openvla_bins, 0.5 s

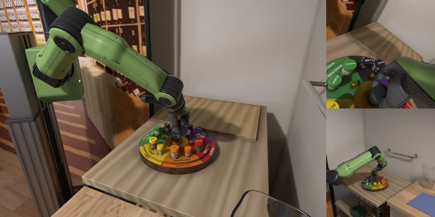R 49 89 750, 2 92 39, 39 -36 85, 6, tips -1 32 124, 31 61 126, 6 45 70, -10 42 62. Base. Camera 444, -2 -92 -38

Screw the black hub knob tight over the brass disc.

128 128 128 128 128 128 1 135 127 126 122 131 128 128 128 128 128 128 128 128 128 128
